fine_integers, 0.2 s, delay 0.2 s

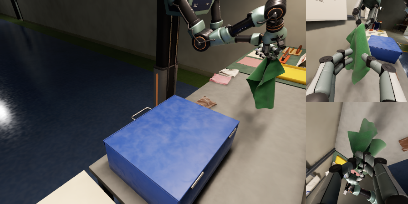R 568 -62 1194, 15 49 -86, -77 -48 -41, 0, tips 0 2 143, 12 4 147, -12 3 146. L 526 69 1146, 34 -92 -18, -94 -35 0, 20, tips 0 19 145, 12 -18 147, -12 -18 146. Base. Camera 698 -1059 1458, -56 63 -54, 75 67 0
56842,-6208,119383,-23268,11789,1199,0,0,224,14320,1152,423,14654,-1151,325,14614,52632,6876,114561,16186,-11262,13538,2018,0,1926,14531,1152,-1820,14707,-1152,-1785,14632,0,0,0

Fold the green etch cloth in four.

56818,-6267,119138,-24147,9644,993,0,0,2728,12545,1151,-2000,13234,-1152,-1952,13249,53344,7623,114385,15918,-11460,13322,2060,0,1962,14564,1152,-1774,14648,-1152,-1795,14627,3,-3,3
